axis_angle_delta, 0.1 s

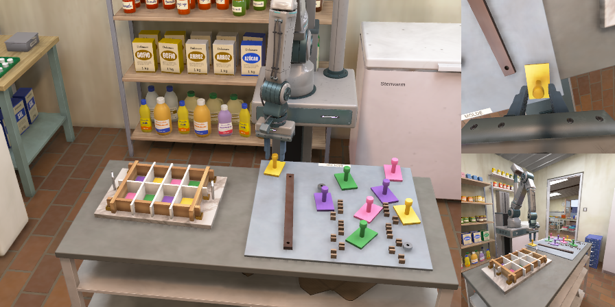R 363 -35 60, 0 0 -100, -20 -98 0, 35. Base. Camera 1835 69 1009, -83 -14 -54, -14 99 -3

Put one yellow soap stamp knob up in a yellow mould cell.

position: 0.0 0.0 0.0; gripper: 0.2
base: 0.0 0.0 0.0
